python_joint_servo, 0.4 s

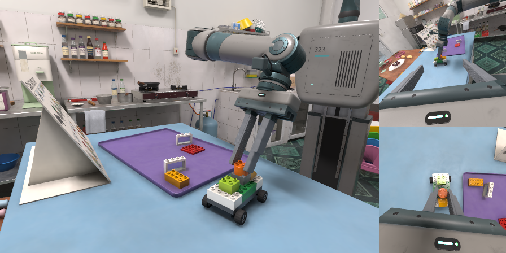R joints 92 16 -98 97 -116 83 94, 695 -25 933, 44 -8 -89, -17 -98 0, 30. L joints 31 55 -2 106 -61 79 -53, 562 304 1109, 25 -90 -35, -97 -20 -17, 128. Torso joints 684. Base. Camera 1102 204 1135, -70 -67 -26, -69 72 1
right.servo_j([1.609, 0.286, -1.714, 1.694, -2.023, 1.453, 1.639])
right.gripper.move(0.030)
left.servo_j([0.541, 0.969, -0.031, 1.848, -1.073, 1.374, -0.929])
left.gripper.move(0.128)
torso.move(0.684)
base.move(0.000, 0.000, 0.000)

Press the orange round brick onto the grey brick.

right.servo_j([1.609, 0.286, -1.714, 1.701, -2.023, 1.457, 1.645])
right.gripper.move(0.020)
left.servo_j([0.542, 0.970, -0.030, 1.849, -1.072, 1.374, -0.928])
